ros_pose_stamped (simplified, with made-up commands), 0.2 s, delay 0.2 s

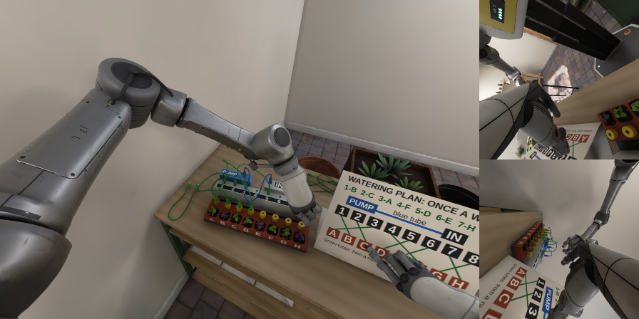R 378 -341 211, 89 -2 -46, 14 96 23, 74, tips 9 -10 133, 16 113 134, 7 47 80, -11 44 71. L 483 -144 228, 21 -55 -81, 97 21 11, 12, tips 16 -30 122, 18 -69 123, 7 -47 80, -11 -43 71. Base. Head 7 42. Camera 137 8 716, 74 10 -67, 13 -99 0
right_pose: {position: {x: 0.3784, y: -0.3412, z: 0.2106}, orientation: {x: 0.119, y: 0.845, z: 0.063, w: 0.518}}
right_gripper: {position: 0.0741}
right_thumb: {thumb_x: 0.0087, thumb_y: -0.0103, thumb_z: 0.1329}
right_index: {index_x: 0.0163, index_y: 0.1126, index_z: 0.1341}
right_middle: {middle_x: 0.0071, middle_y: 0.0475, middle_z: 0.0801}
right_ring: {ring_x: -0.0106, ring_y: 0.0438, ring_z: 0.0713}
left_pose: {position: {x: 0.4831, y: -0.1435, z: 0.2280}, orientation: {x: 0.608, y: 0.730, z: -0.151, w: 0.272}}
left_gripper: {position: 0.0118}
left_thumb: {thumb_x: 0.0164, thumb_y: -0.0302, thumb_z: 0.1218}
left_index: {index_x: 0.0182, index_y: -0.0695, index_z: 0.1233}
left_middle: {middle_x: 0.0066, middle_y: -0.0469, middle_z: 0.0797}
left_ring: {ring_x: -0.0108, ring_y: -0.0434, ring_z: 0.0711}
base: {forward: 0.0000, left: 0.0000, turn_left: 0.000}
head: {pan: 0.131, tilt: 0.732}

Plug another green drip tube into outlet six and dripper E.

right_pose: {position: {x: 0.3783, y: -0.3411, z: 0.2106}, orientation: {x: 0.119, y: 0.845, z: 0.064, w: 0.518}}
right_gripper: {position: 0.0736}
right_thumb: {thumb_x: 0.0090, thumb_y: -0.0104, thumb_z: 0.1329}
right_index: {index_x: 0.0162, index_y: 0.1118, index_z: 0.1340}
right_middle: {middle_x: 0.0071, middle_y: 0.0475, middle_z: 0.0802}
right_ring: {ring_x: -0.0106, ring_y: 0.0433, ring_z: 0.0707}
left_pose: {position: {x: 0.5058, y: -0.1018, z: 0.2421}, orientation: {x: 0.726, y: 0.633, z: -0.153, w: 0.221}}
left_gripper: {position: 0.0117}
left_thumb: {thumb_x: 0.0163, thumb_y: -0.0308, thumb_z: 0.1221}
left_index: {index_x: 0.0174, index_y: -0.0707, index_z: 0.1237}
left_middle: {middle_x: 0.0066, middle_y: -0.0469, middle_z: 0.0805}
left_ring: {ring_x: -0.0108, ring_y: -0.0434, ring_z: 0.0719}
